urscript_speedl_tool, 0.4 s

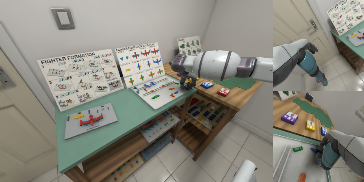R 380 438 646, 7 100 2, 97 -7 24, 5, tips 24 40 133, 27 76 135, 8 54 93. L -489 205 24, 0 100 0, 55 0 -83, 119, tips 22 14 152, 30 -130 154, 6 -130 154. Base. Head -34 36. Camera 449, 0 58 81, 100 0 0

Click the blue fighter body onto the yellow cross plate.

speedl(in_tool([0.001, 0.000, 0.008, 0.00, 0.00, 0.00]), a=5) # right
rq_move(249) # right
set_thumb([0.000, 0.005, 0.000]) # right
set_index([0.001, -0.005, 0.000]) # right
set_middle([0.000, 0.000, 0.000]) # right
speedl(in_tool([0.000, 0.000, 0.000, 0.00, 0.00, 0.00]), a=5) # left
rq_move(0) # left
set_thumb([0.000, 0.000, 0.000]) # left
set_index([0.000, 0.000, 0.000]) # left
set_middle([0.000, 0.000, 0.000]) # left
set_base([0.000, 0.000, 0.000])
set_head([0.00, 0.00])
